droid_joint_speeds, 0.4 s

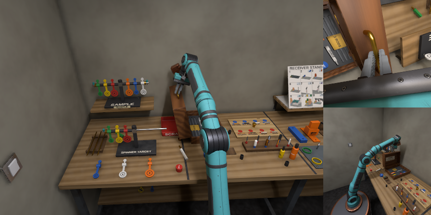R joints 24 20 52 21 105 10, 792 -244 320, 16 30 -94, 45 82 34, 11. Base. Camera -215 454 939, 74 -42 -52, -51 -86 -4

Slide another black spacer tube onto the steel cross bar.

[0.01, 0.00, -0.01, 0.02, 0.01, -0.01, 1.00, 0.000, 0.000, 0.000]
